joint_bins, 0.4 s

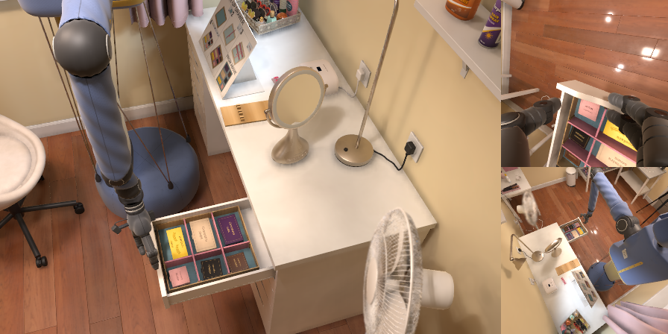R joints 23 92 -115 98 10 -30 -24, 99 -891 155, 12 -41 -91, -33 85 -42, 75, tips 0 -50 177, 15 48 178, -15 48 178. Torso joints 932. Base. Camera 291 -1694 1558, 10 62 -77, 99 -14 2

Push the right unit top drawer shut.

118 92 84 93 202 121 140 127 128 128 128 128 128 128 128 128 128 128 128 128 128
